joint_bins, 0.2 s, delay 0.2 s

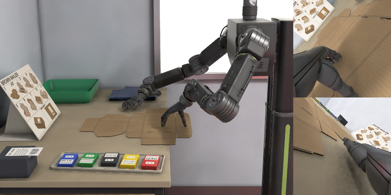R joints 37 38 -44 50 120 -51 -90, 589 -266 777, 20 31 -93, 52 77 37, 25, tips 47 87 63, 22 122 80, 4 127 89, -15 122 82, -34 103 71. L joints 32 38 -74 126 6 -81 69, 389 67 822, 1 0 -100, -98 18 -1, 81, tips 12 10 103, 18 -89 104, 3 -89 105, -11 -90 102, -24 -88 86. Torso joints 748. Base. Camera 437 1910 1425, 4 -97 -25, -100 -4 -2

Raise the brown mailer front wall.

128 128 128 127 128 128 128 78 128 128 128 128 128 128 128 128 128 128 128 128 128 128 128 128 128 128 128 128 128 128 255 128 128 128 128 128 128 128 128 128 128 128 128 128 128 128 128 128 128 128
